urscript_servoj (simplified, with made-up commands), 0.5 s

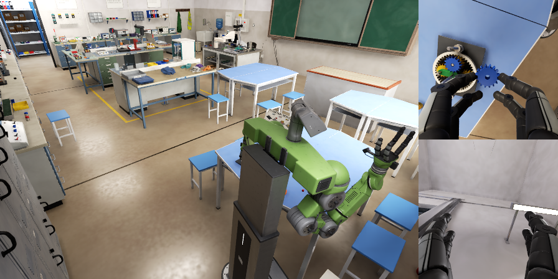R joints 5 -32 79 97 -4 47 -9, 325 -238 763, -9 -8 99, -99 -8 -9, 126, tips 18 -74 147, 18 74 147, -18 74 147, -18 -74 147. L joints 75 3 45 70 106 164 62, 196 626 122, 0 0 -100, -86 -51 0, 38, tips 18 25 147, 18 -28 147, -18 -17 144, -18 18 144. Torso joints 690. Base. Camera -676 -690 1233, 33 79 -51, 92 -39 0
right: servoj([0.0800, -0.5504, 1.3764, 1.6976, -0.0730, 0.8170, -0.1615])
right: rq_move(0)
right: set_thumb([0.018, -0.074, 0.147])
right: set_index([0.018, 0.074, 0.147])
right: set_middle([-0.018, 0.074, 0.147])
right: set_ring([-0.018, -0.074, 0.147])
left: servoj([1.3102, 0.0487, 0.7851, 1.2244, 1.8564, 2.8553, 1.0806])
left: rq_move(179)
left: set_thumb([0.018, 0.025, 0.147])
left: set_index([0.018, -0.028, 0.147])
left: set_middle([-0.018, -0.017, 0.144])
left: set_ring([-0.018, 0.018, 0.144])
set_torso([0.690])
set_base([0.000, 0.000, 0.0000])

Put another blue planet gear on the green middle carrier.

right: servoj([0.0792, -0.5502, 1.3763, 1.6973, -0.0719, 0.8175, -0.1634])
left: servoj([1.2913, 0.3020, 0.5504, 1.2207, 1.8276, 2.8839, 1.7403])
left: rq_move(209)
left: set_thumb([0.018, 0.017, 0.144])
left: set_index([0.018, -0.017, 0.143])
left: set_ring([-0.018, 0.017, 0.143])
set_base([0.000, 0.000, 0.0001])
